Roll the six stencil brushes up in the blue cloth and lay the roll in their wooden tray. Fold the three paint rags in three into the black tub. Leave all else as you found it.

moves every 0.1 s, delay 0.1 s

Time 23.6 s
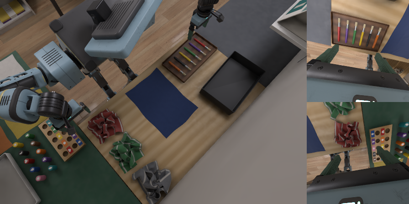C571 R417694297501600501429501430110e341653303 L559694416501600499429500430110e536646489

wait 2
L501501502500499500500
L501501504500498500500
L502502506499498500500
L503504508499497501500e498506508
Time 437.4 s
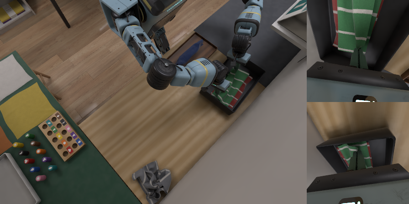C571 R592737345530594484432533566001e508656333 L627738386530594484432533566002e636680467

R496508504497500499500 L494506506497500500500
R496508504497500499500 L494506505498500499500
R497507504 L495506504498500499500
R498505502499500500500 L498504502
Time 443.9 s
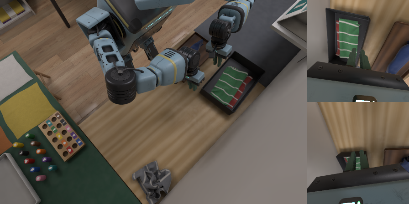C571 R549706338525594477430534563012e475633310 L586706373525594477431534563013e617666448

B501463500
B502462500
B502462500
B501461500
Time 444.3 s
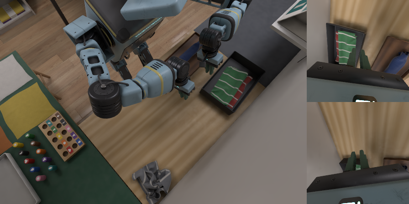C571 R536706325525594477430534563012e463633298 L573706360525594477431534563013e605666436

B501461500
B501461501
B501461500
B501461500
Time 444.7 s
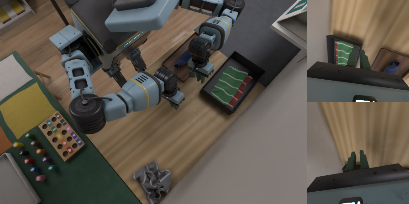C571 R524706313525594478430534563012e451633286 L561706348525594477430534563013e593666424

B502462500
B502462500
B501463500
B501464500
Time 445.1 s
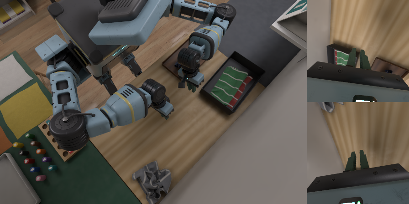C571 R514706302525594478430534563012e439633274 L550706337525594477431534563013e581666411

B501465500
B501467500
B501468500
B501470500
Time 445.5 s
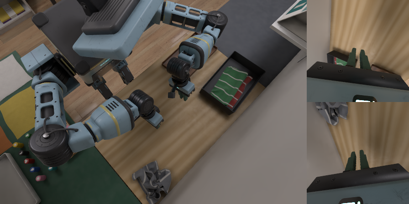C571 R502706290525594478430534563012e428633263 L538706325525594477431534563013e570666400

B501472500
B501474500
B501475500
B501477500
